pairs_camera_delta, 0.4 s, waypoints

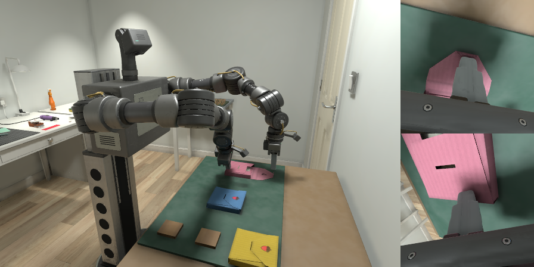R 124 144 1071, 18 68 72, -28 73 -62, 0. L 313 141 1033, 4 95 31, -33 30 -90, 0. Base. Camera 521, -1 -95 -32

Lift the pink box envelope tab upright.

R: position x=+0 y=+7 z=+2 rotation rx=-0.6 ry=-0.2 rz=+0.4 | L: position x=+20 y=+18 z=-1 rotation rx=-0.1 ry=+0.0 rz=-0.1 | base forward=+0 left=+0 turn_left=+0.0
